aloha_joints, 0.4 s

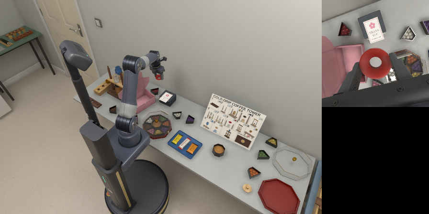R joints -15 35 74 -4 61 18, 576 123 367, 18 -1 -98, -2 -100 0, 56. Torso joints 573. Base. Camera -493 -719 1476, 54 42 -73, 59 -81 -4
[-0.258, 0.603, 1.299, -0.062, 1.062, 0.307, 0.51, 0.573, 0.000, 0.000, 0.000]

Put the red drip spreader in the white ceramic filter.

[-0.259, 0.603, 1.298, -0.063, 1.062, 0.308, 0.47, 0.573, -0.019, 0.115, -0.006]
